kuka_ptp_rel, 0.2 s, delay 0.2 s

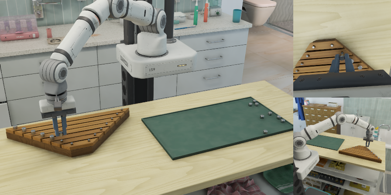R joints 48 63 55 0 61 -47, 544 -529 88, 0 0 -100, -1 -100 0, 14. Torso joints 590. Base. Camera 1626 -635 746, -83 32 -45, 36 93 1

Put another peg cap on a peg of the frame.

PTP_REL {A1 -0.02, A2 0.40, A3 0.04, A4 -0.01, A5 -0.44, A6 0.03}
GRIP(0.0)
